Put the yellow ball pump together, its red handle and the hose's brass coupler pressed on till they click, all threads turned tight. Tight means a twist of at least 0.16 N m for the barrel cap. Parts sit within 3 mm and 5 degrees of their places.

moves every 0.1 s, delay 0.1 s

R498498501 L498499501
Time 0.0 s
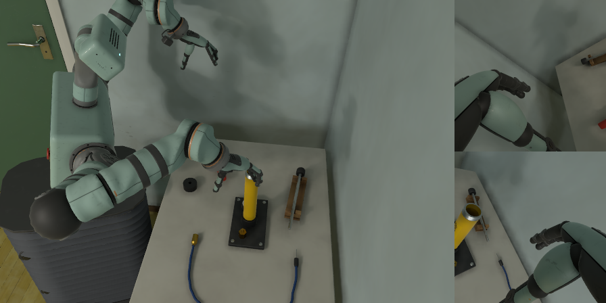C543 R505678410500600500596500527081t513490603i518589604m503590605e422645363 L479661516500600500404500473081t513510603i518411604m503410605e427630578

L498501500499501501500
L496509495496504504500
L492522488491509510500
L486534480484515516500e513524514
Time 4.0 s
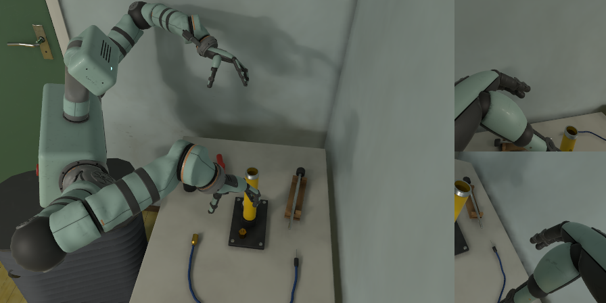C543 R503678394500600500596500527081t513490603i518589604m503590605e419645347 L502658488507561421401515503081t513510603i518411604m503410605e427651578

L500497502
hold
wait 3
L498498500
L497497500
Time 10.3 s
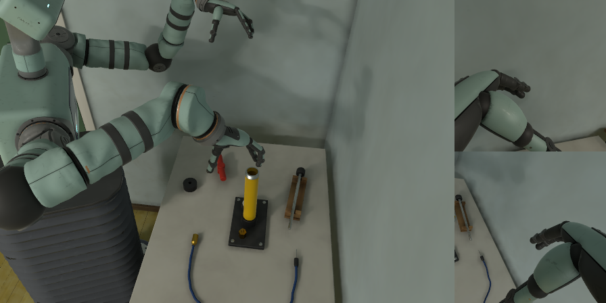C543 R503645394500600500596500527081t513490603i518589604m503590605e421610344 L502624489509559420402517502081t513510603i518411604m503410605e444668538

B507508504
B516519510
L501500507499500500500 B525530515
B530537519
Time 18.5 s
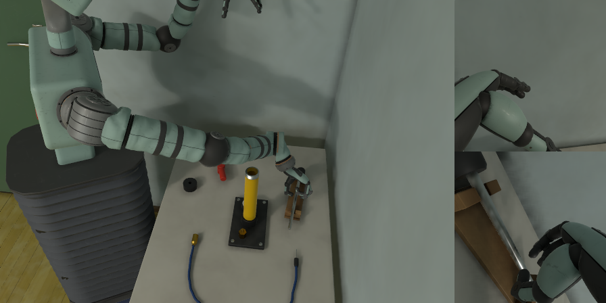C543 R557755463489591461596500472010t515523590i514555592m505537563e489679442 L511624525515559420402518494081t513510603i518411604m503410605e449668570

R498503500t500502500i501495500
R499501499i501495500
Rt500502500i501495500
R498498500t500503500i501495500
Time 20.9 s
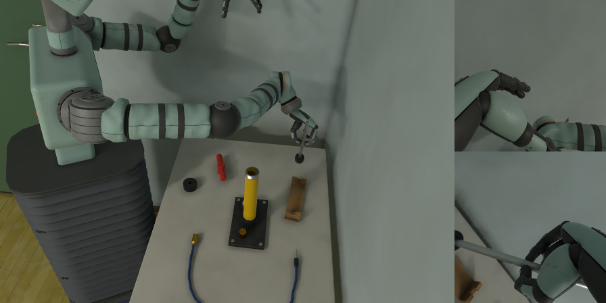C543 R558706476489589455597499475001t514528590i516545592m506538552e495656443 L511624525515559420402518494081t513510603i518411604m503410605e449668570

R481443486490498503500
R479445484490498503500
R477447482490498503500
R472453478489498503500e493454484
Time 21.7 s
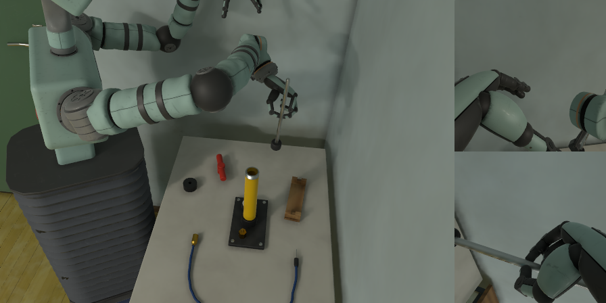C543 R534667456490570429599499485001t514528590i516545592m506538552e490620424 L510623525515559420402518494081t513510603i518411604m503410605e449668570

R465500471493500502500
R474501479494500502500
R482501486496500502500
R488500491498501501500
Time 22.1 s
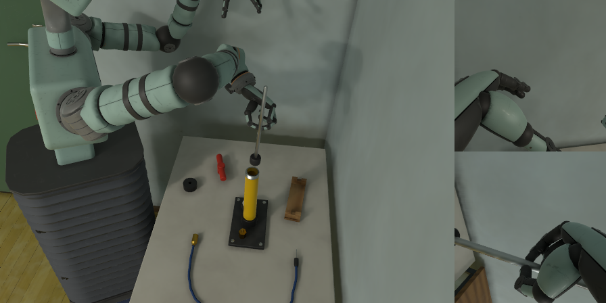C543 R521667445490562422599499487001t514528590i516545592m506538552e483609417 L511623524515559420402518494081t513510603i518411604m503410605e449668569

R492499495
R495499498499500500500
hold
hold
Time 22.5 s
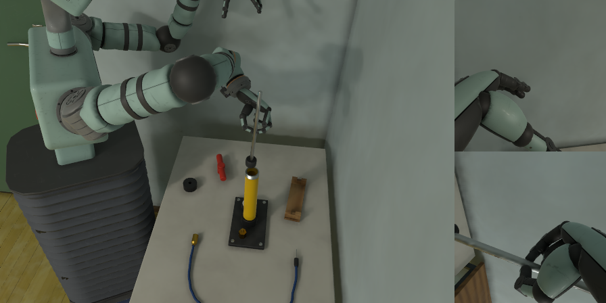C543 R518667443490560421599500487001t514528590i516545592m506538552e482608415 L511624525515559420402518494081t513510603i518411604m503410605e449668569

R500500499
R501503497
R501504495
R500504495
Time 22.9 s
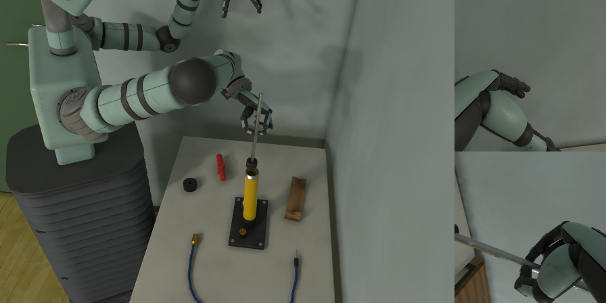C543 R519669442490560421599500487001t514528590i516545592m506538552e482608415 L511624525515559420402518494081t513510603i518411604m503410605e449668569

R500504497
R500504499
R499504500
R498503501
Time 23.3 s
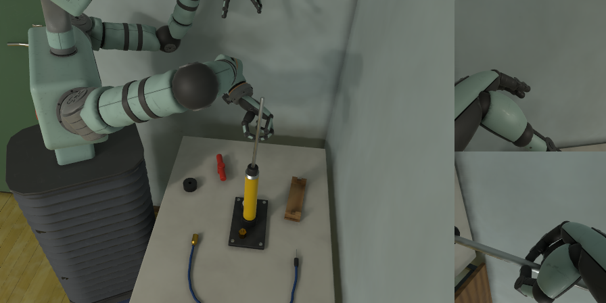C543 R519671440490560421599500487001t514528590i516545592m506538552e483610413 L511623524515559421402518494081t513510603i518411604m503410605e449668570

R498502500
hold
hold
R499498499
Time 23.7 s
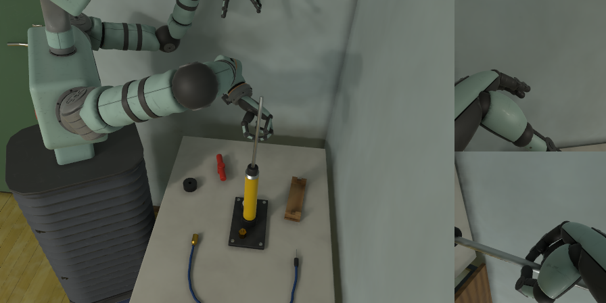C543 R519672441490560421599499487001t513528590i516545591m506538552e483611414 L510623525515559420402518494081t513510603i518411604m503410605e449668569

R499494500
R499494502
R499494504
hold
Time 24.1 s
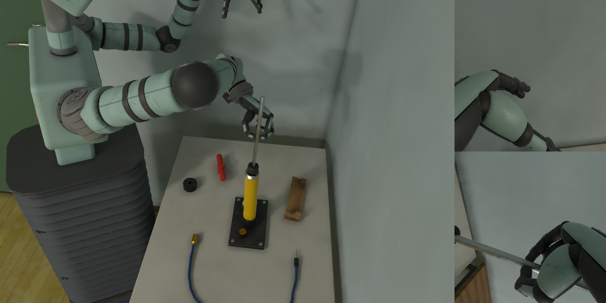C543 R520671441489560421599500487001t514528590i516545592m506538552e483610414 L511624524515559420402517494081t513510603i518411604m503410605e449668569

hold
hold
hold
hold
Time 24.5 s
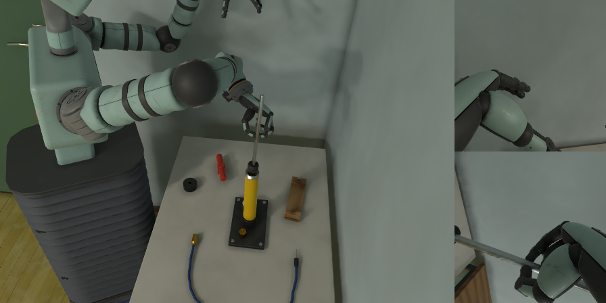C543 R520670441490560421599500487001t514528590i516545592m506538552e483610414 L511623525515559420402518494081t513510603i518411604m503410605e449668570

R498499500
R498499499t502506497
hold
R498498499
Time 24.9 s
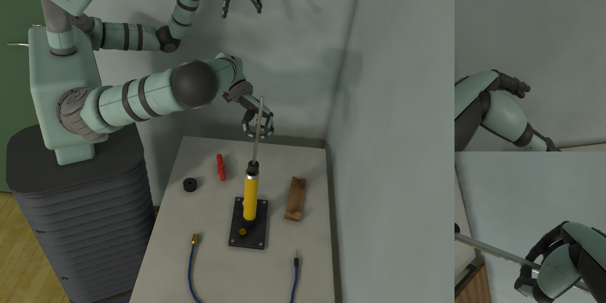C543 R520670441489560421599500487001t515528590i516545592m506538552e483610414 L511624525515559420402517494081t513510603i518411604m503410605e449668569

hold
R498499499
hold
R499499500
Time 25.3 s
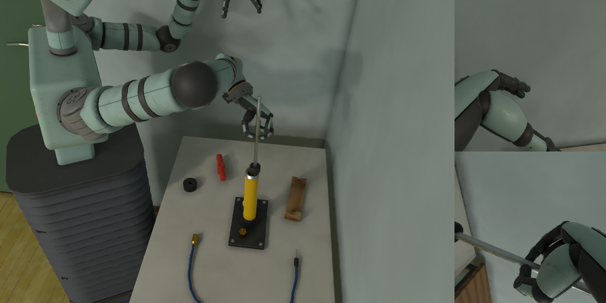C543 R519671440489560421599500487001t516528590i516545592m506538552e483610414 L511624525515559420402518494081t513510603i518411604m503410605e449668569

R499500500
R498501501
R498501501
R498502500
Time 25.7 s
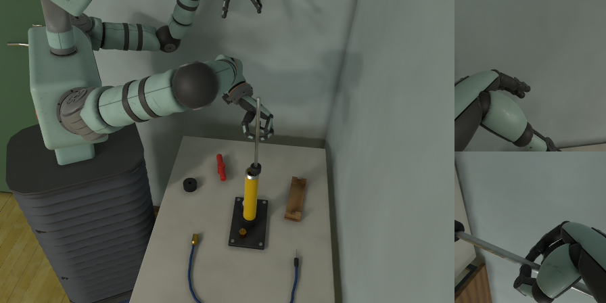C543 R519671441490560421599500487001t515528590i516545592m506538552e483610414 L511623525515559420402518494081t513510603i518411604m503410605e449668569

R499503500
R499503499
hold
hold
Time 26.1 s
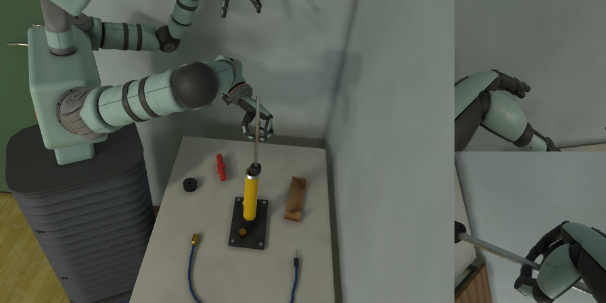C543 R519672441490561421599499487001t515528589i516545591m506538552e483611414 L510623525515559420402518494081t513510603i518411604m503410605e449668569

hold
R498499499e502504499
R498497499
R498496499
R498496500
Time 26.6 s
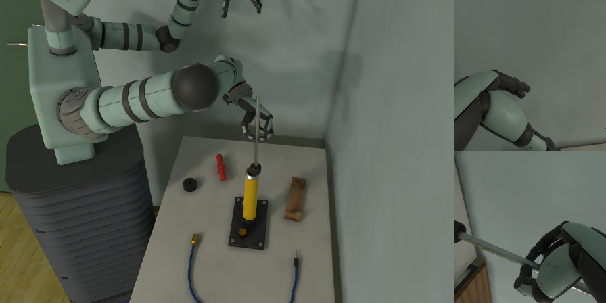C543 R519672441490561421599500487001t515528589i516545591m506538552e484611413 L511624525515559420402518494081t513510603i518411604m503410605e449668569

hold
hold
hold
hold
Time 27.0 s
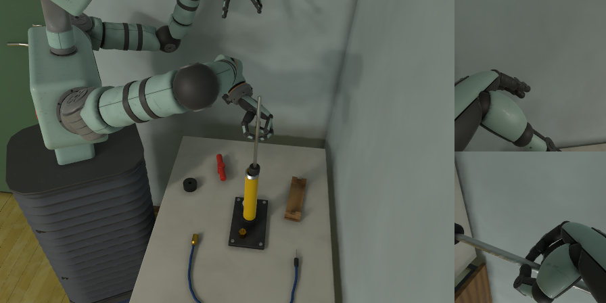C543 R519671441489560421599500487001t516528589i516545592m506538552e483611413 L511624525515559420402518494081t513510603i518411604m503410605e449668569

R498498502
R497498502
hold
R497498501
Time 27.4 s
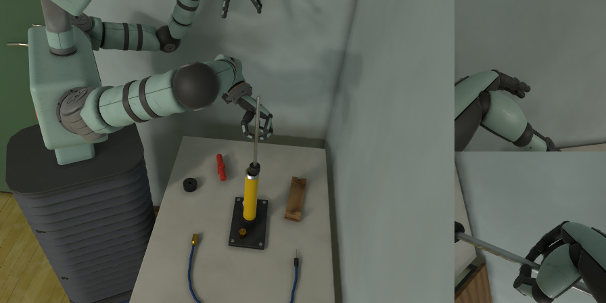C543 R519671441490560421599500487001t516528589i516545592m506538552e483610414 L511624525515559420402518494081t513510603i518411604m503410605e449668569

R496498502
hold
R497498501
hold
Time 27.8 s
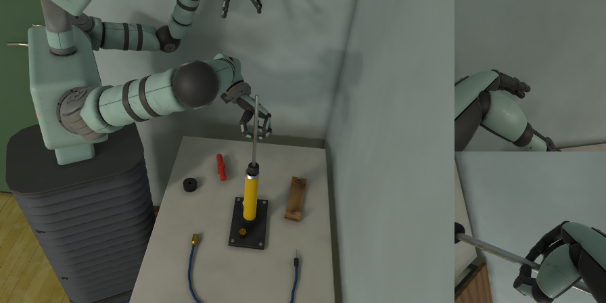C543 R518671441490560421599500487001t516528589i516545592m506538552e483610414 L511623525515559420402518494081t513510603i518411604m503410605e449668569

Rt500506499
hold
hold
hold
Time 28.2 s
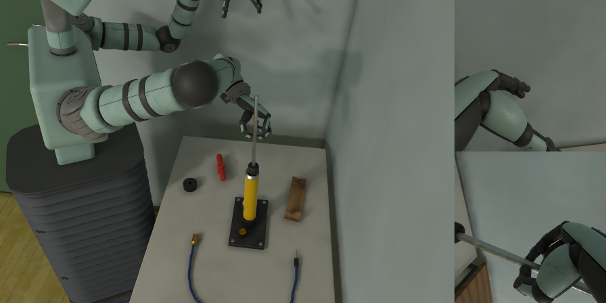C543 R518671441490560421599500487001t515528590i516545592m506538552e483610415 L511624525515559420402518494081t513510603i518411604m503410605e449668569

hold
hold
hold
hold
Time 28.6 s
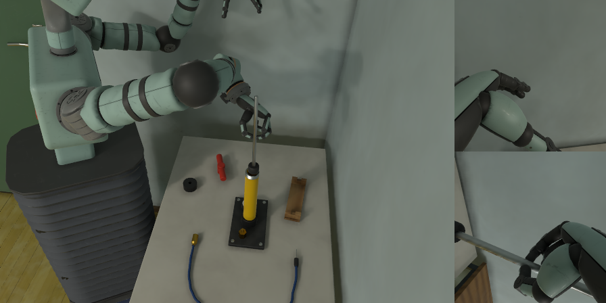C543 R518671441490560421599500487001t515528591i516546592m506538552e483610415 L511624525515559420402518494081t513510603i518411604m503410605e449668569

R497498500
R496498500
R496499500
R497500500
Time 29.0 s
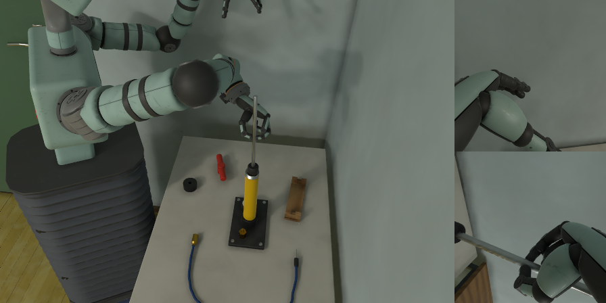C543 R517671441490560421599500487001t515528591i516546592m506538552e483610414 L511624525515559420402517494081t513510603i518411604m503410605e449668569

R498501501
R499501501
hold
hold
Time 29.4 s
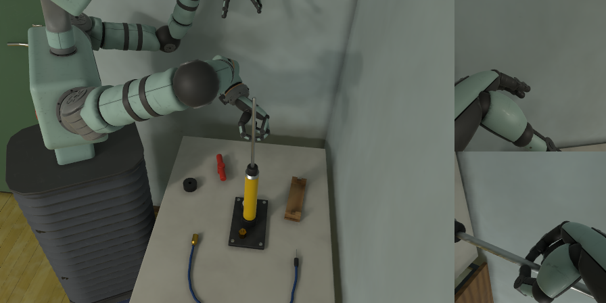C543 R517673441490560421599500487001t515528591i516546592m506538552e483610415 L511624525515559420402518494081t513510603i518411604m503410605e449668569

R500501502t501508496i502492495m500500501
R501504504t502516491i504485490m500500502
R500511503498500501500t503523485i504479483m500500501
R499518501497501501500i503479482
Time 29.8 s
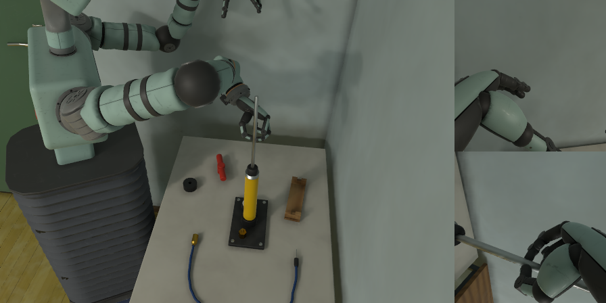C543 R518674442490560421599499487000t514529590i516545592m506538553e484611416 L510623525515559420402518494081t513510603i518411604m503410605e449668569

R499525500496501501500i505478482
R500530499495500501500t505522486m500500499e512520514
R499532498494500502500e512522514
R498532498495500502500e511522515
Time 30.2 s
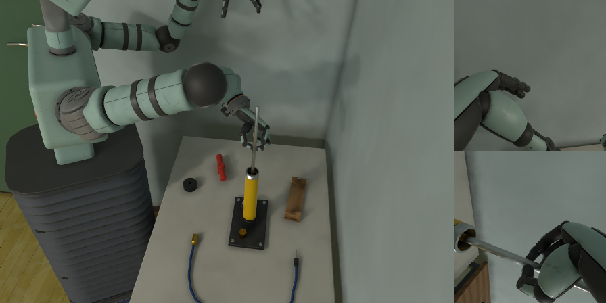C543 R518684443489554417599499486000t513530589i516545592m506538553e488616422 L510624525515559420402518494081t513510603i518411604m503410605e449668569

R498530498495500501500e510522515
R498528498495500501500
R498524498496501501500
R498518498497501501500
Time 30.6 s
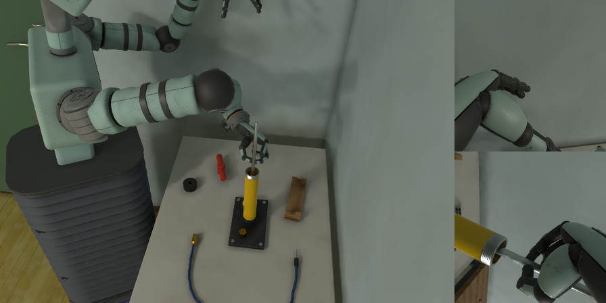C543 R518696443488547413599500486000t513530589i516545591m506538553e492624428 L510623525515559420402518494081t513510603i518411604m503410605e449668570

R498513498
R498509498499500501500
R499505498
hold
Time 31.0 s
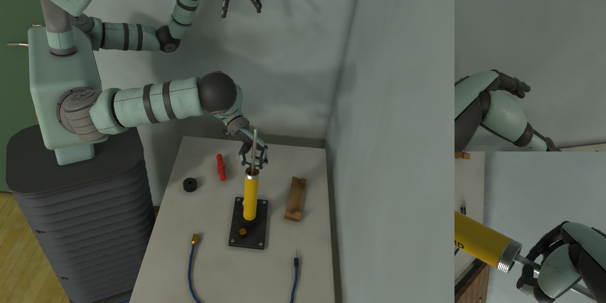C543 R518700443487545412599500485000t513530589i516545591m506538553e493627431 L510623525515559420402518494081t513510603i518411604m503410605e449668570

hold
R498500499t504517490i504483487
R499498500t501506497i501493496
Rt500499500i500500501
R499499500t500499500i500501500
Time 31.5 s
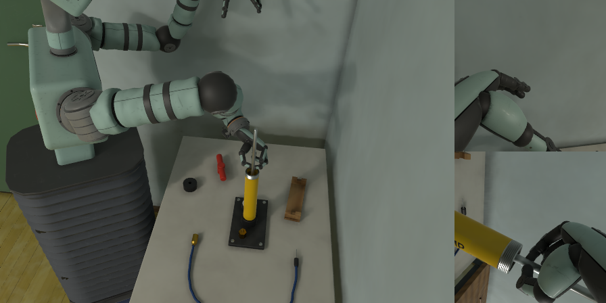C543 R518700443487545412599500485000t513530589i516545591m506538553e493627431 L510624525515559420402518494081t513510603i518411604m503410605e449668570

Rt500499500i500502500
R499498501t500499499i500502499
R500497508t500495500i499507499m500500501
R501496518t500488500i498513499m500499505
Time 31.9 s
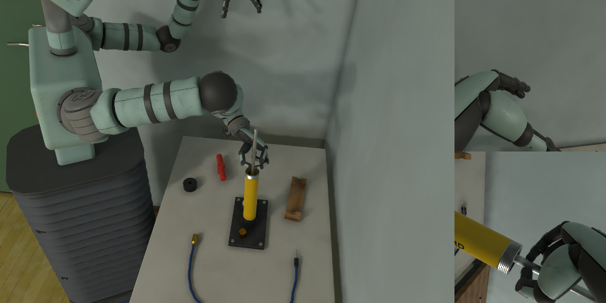C543 R518700443487545412599500485003t513527590i515548592m506538553e493627432 L511623525515559420402518494081t513510603i518411604m503410605e449668570

R502494528t500490502m500498506e501505522
R502494535501499500500t501496500i499507500m500499506
R496499534504493501500t501500500m500500505
R488505530507486502500
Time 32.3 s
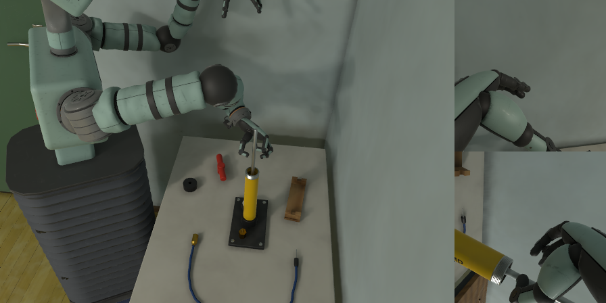C543 R519698452486545412599501485019t513517591i514560591m506536558e493628441 L511623525515559421402518494081t513510603i518411604m503410605e449668570

R478515521512479504500t500501500
R470523513516472506500e507527464
R466527509518468507500
R465528509519467508500m499500501
